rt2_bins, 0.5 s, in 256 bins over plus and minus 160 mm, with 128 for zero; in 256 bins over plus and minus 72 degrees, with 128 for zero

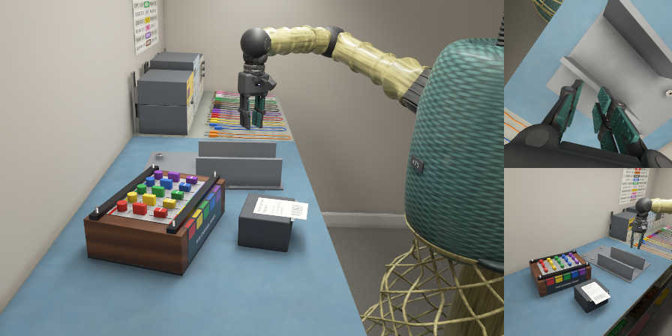R 565 -352 150, 1 1 -100, 93 37 1, 29. Base. Camera 708 902 511, -11 -92 -38, -99 10 4

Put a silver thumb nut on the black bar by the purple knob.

0 110 79 67 128 128 136 190 128 128 128
